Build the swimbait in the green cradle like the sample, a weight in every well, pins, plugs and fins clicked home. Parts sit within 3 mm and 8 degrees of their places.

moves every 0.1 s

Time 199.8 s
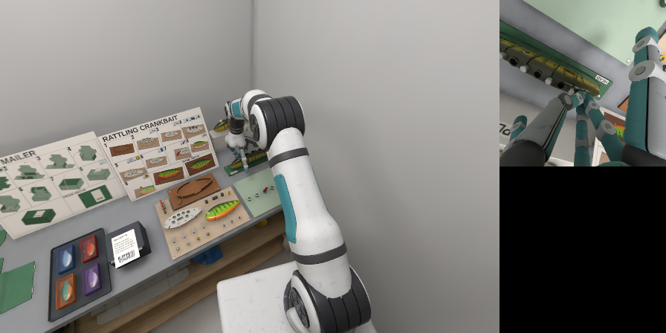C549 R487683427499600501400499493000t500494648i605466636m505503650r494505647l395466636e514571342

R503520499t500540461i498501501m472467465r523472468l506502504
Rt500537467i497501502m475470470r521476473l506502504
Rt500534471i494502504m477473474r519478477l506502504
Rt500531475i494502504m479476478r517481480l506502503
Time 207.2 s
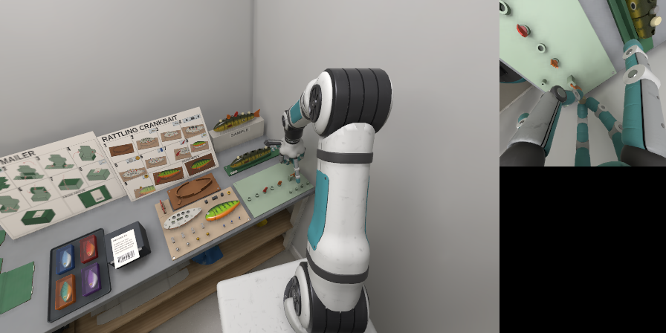C549 R543674410509599513584485552009t500488646i593470644m507510646r492510646l400468640e538547322

R468492532499470501500
R468499532500470502500
R467503532500470502500
R467507532501470501500
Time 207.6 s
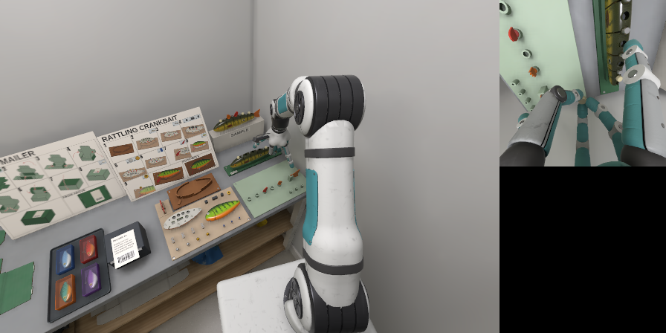C549 R528674425501599514553487584009t500488646i593470644m507510646r492510646l400468640e534554330

R468510532502470501500
R470513530503471501500
R473514527503472501500
R481513519503477500500
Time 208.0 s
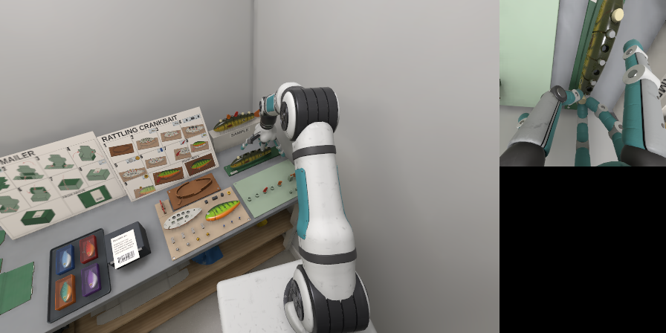C549 R516680438494598516513485598009t500488646i593470644m507510646r492510646l400468640e530565339

R489510511503483500500
R495505505502491501500
hold
hold
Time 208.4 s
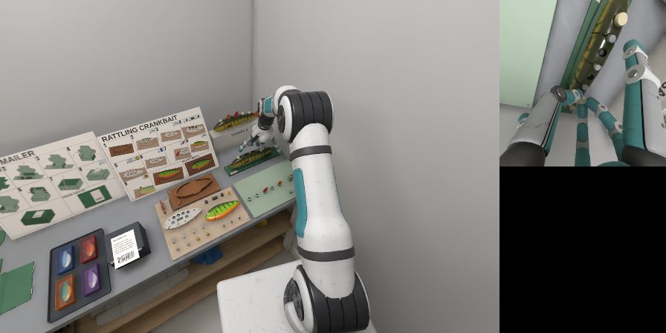C549 R513683440491598517502483598009t500488646i593470644m507510646r492510646l400468640e529568342

hold
R501501499
R501503499
R501504499
